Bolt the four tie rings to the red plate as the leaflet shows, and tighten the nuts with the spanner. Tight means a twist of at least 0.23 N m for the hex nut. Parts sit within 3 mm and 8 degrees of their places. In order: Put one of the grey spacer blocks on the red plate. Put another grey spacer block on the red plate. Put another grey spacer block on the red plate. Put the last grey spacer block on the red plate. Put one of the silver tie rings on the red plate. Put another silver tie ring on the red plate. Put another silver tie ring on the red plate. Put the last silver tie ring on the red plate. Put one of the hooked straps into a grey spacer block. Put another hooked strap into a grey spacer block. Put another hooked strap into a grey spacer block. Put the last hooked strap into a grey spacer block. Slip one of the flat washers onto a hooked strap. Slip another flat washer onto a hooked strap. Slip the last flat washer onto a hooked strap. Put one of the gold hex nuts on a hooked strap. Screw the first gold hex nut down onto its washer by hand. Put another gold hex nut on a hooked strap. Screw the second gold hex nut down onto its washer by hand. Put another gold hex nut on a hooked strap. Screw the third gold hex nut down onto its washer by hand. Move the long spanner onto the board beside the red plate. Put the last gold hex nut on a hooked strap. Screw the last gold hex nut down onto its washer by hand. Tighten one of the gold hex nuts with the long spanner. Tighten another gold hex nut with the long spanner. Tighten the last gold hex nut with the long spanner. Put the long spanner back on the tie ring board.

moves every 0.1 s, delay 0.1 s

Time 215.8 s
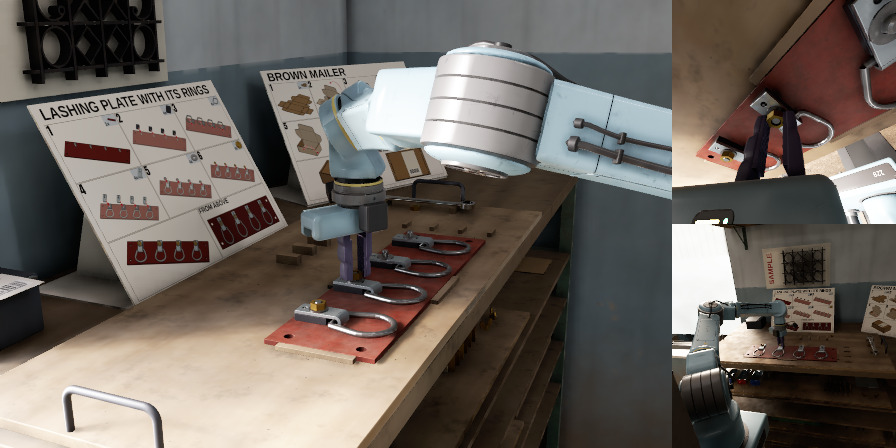C516 R505584487500600499586500551024e529522410

hold
R501500501
R504500503
R504500504500493500500
R501500504500481500500
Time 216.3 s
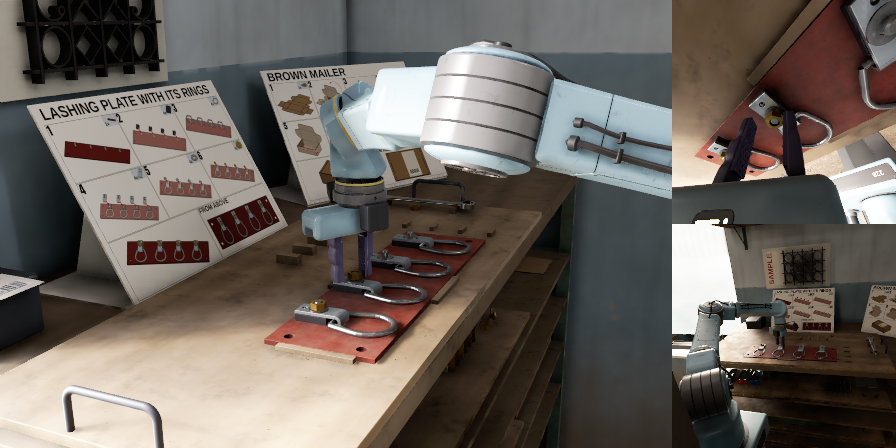C516 R506584488500600500585500552032e529521411

R497500503500467500500e503488507
R495500504500454500500
R494500503499447500500
R494499502499446500500
R492499501500444500500e507481512
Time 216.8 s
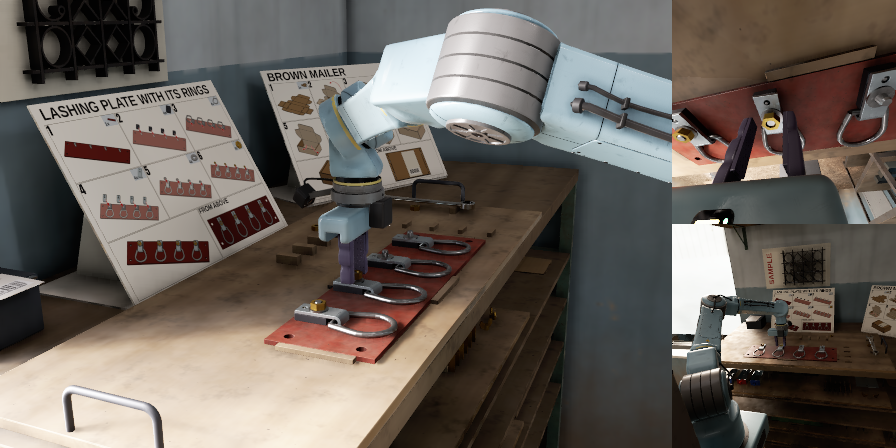C516 R504585489500600500536500593032e531514415

R492500499500444500500e507483511
R493500498499445499500e508483512
R494499497499445499500
R495500495500445500500
R496500494500445500500
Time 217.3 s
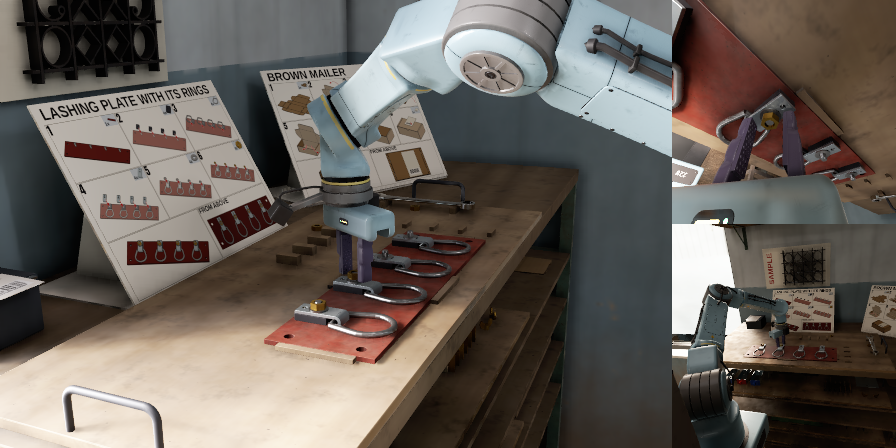C516 R500584488500600500429500571032e537501423

R497500493499446499500
R498500493499444499500
R500499493500444500500e511484510
R502499493500445500500e511485510
R503500493499445500500e512485513
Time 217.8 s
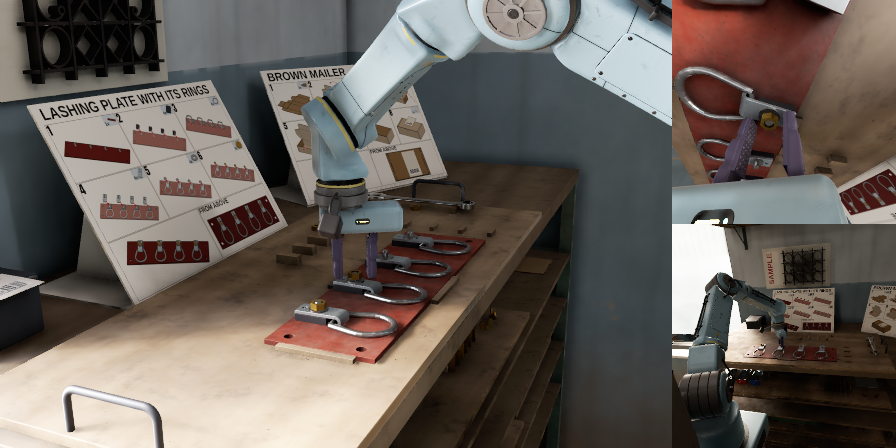C516 R499584485500600501403500475032e543492429

R504500494499445500500
R506500495500445500500
R506500496500445500500
R507500498500445500500
R507500499500445500500
